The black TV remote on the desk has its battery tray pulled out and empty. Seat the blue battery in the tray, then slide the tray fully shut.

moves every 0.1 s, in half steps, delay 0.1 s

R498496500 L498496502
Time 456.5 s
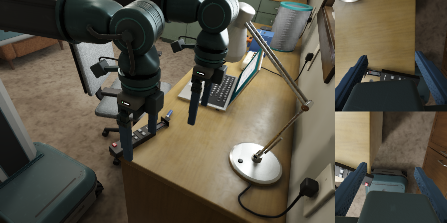C539 R488585329501600501453501412080e463522334 L522585357500600500453500412080e499522369

L485496513500498500500
R498496502 L465496532500496500500
L440496555500492500500
L420496574500488500500
L413496587500486500500
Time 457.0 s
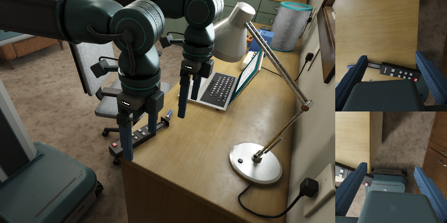C539 R488585329501600501453501412080e463522334 L512585367500600500458500409080e488522379

L415496589500484500500
L426496583500484500500
L435496579500484500500
L449496573500486500500
L458496567502486500500
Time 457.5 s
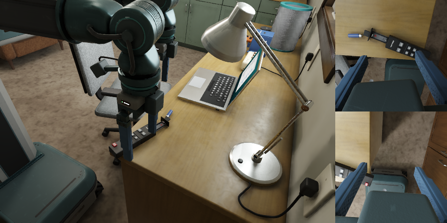C539 R488585329501600501453501412080e463522334 L494585389501600500471500404080e469522399

L470496559502486500500
L480496551500486500500
L488496538500488500500
L493496525500492500500
L497496514502496500500
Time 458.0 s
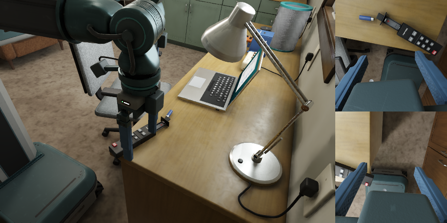C539 R488585329501600501453501412080e463522334 L489585401500600500482500402080e464522409

hold
hold
hold
R498498500 L498498500
R498504500 L498504500
R498514500e500518500 L498514500e500518502
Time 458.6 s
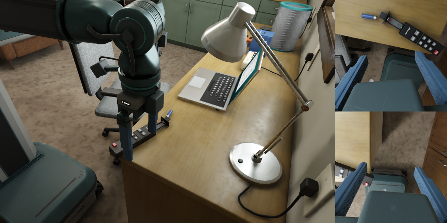C539 R488586329501600501453501412080e463523334 L489586402500600501482501402080e464523410

R498528500e500532500 L498528500e500532502
R498540500e500540500 L498540502e500540502
R498552500e500546500 L498552502e500546502
R498556502e500546500 L498556500e500546502
R498556502e500546500 L498556500e500546500
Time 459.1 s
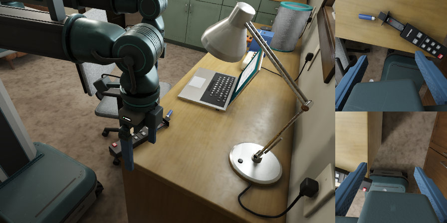C539 R488596329501600501453501412080e463533334 L489596402500600501482501402080e464533410

R498556500e502546500 L498556500e500546500
R498556500e502546500 L498556500e500546500
R498554500e500544500 L498554500e500544500
R498556502e500544500 L498556500e500544502
R500556500e502546500 L498556502e500546502
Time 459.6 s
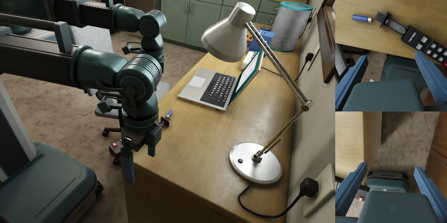C539 R488609329501600501453501412080e463546334 L489609402500600501482501402080e464546410

R500556500e502544500 L498556502e500544502
R498556500e500546500 L498556500e500546500
R498556502e500546500 L498556500e500546500
R498554500e500546500 L498554500e500546500
R498552500e500546500 L498552500e500546502
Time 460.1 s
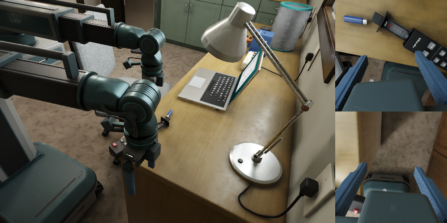C539 R488621329501600501453501412080e463558334 L489621402500600501482501402080e464558410

R498544500e500546500 L498544500e502546500
R498530502e500534500 L498530500e500534500
R498512502e500516500 L498512500e500516502
hold
hold
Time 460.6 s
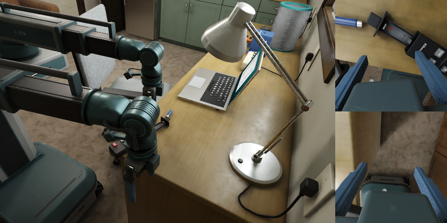C539 R488628329501600501453501412080e463565334 L489628402500600501482501402080e464565410

hold
hold
L507496507500520500460
L514496513500542500460
L522496521498568500460
L530496524498588500500
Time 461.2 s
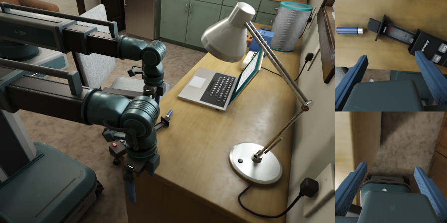C539 R488628329501600501453501412080e463565334 L492628404500600500456500410071e467565412

L535496527500602498460
L537496530500608498473
L536496532500610500500
L537496530500610500500
L533496527500604498500
